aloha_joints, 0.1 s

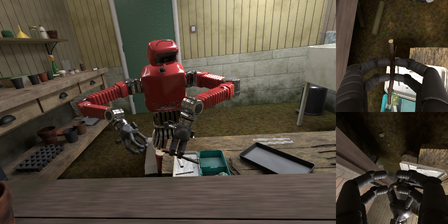R joints 113 55 -86 111 70 -38 -104, 725 -131 159, 57 56 -61, -82 37 -43, 17, tips 18 -17 131, 18 16 130, -18 17 130, -18 -16 130. L joints 122 23 -90 78 -84 61 -132, 755 4 133, 20 -44 -88, -97 4 -24, 7, tips 18 12 130, 18 -11 130, -18 -10 130, -18 11 130. Torso joints 25. Camera 1389 -2 594, -93 0 -37, 5 99 -11
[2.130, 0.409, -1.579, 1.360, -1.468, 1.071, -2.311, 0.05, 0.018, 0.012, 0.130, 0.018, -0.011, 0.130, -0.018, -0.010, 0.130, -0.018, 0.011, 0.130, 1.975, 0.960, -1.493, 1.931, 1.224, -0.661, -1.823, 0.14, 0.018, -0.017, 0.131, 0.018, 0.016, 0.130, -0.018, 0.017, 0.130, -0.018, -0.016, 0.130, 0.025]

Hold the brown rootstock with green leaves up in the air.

[2.103, 0.471, -1.533, 1.407, -1.423, 1.039, -2.343, 0.00, 0.018, 0.008, 0.127, 0.018, -0.004, 0.126, -0.018, -0.002, 0.126, -0.018, 0.002, 0.125, 1.860, 0.983, -1.436, 1.987, 0.975, -0.528, -1.621, 0.14, 0.018, -0.017, 0.131, 0.018, 0.016, 0.130, -0.018, 0.017, 0.131, -0.018, -0.016, 0.130, 0.025]
